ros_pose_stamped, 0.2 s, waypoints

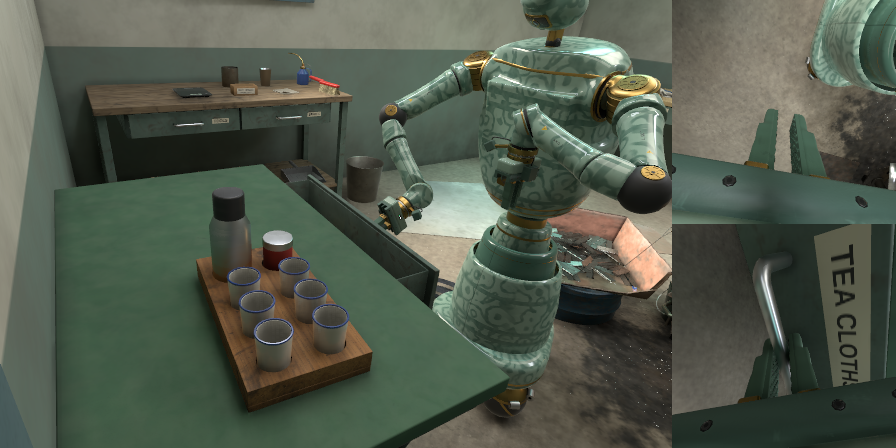R 554 -126 685, 88 1 -48, 48 0 88, 12. L 316 147 861, 0 0 -100, -100 -2 0, 14. Base. Camera 1233 805 1297, -46 -76 -45, -87 49 6
right_pose: {position: {x: 0.5536, y: -0.1257, z: 0.6847}, orientation: {x: 0.607, y: 0.610, z: 0.363, w: 0.358}}
right_gripper: {position: 0.0118}
left_pose: {position: {x: 0.3160, y: 0.1465, z: 0.8615}, orientation: {x: -0.715, y: 0.699, z: 0.003, w: 0.000}}
left_gripper: {position: 0.0142}
base: {forward: 0.0000, left: 0.0000, turn_left: 0.000}

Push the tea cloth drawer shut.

right_pose: {position: {x: 0.5896, y: -0.1249, z: 0.6852}, orientation: {x: 0.611, y: 0.605, z: 0.365, w: 0.357}}
right_gripper: {position: 0.0004}
left_pose: {position: {x: 0.3165, y: 0.1468, z: 0.8612}, orientation: {x: -0.715, y: 0.699, z: 0.003, w: 0.000}}
base: {forward: 0.0001, left: 0.0001, turn_left: 0.000}
